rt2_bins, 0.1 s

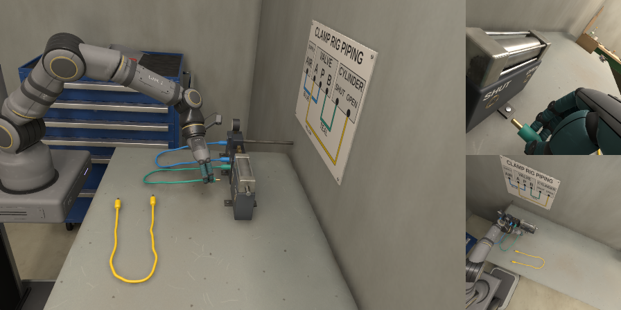R 560 -66 56, 21 -4 -98, 9 -99 6, 9, tips 13 27 104, 20 50 105, 5 48 105. Base. Camera 523 -857 571, 11 87 -48, 99 -8 9

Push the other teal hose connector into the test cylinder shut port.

0 134 128 128 128 129 128 255 128 128 128 128 128 128 128 128 128 128 128 128
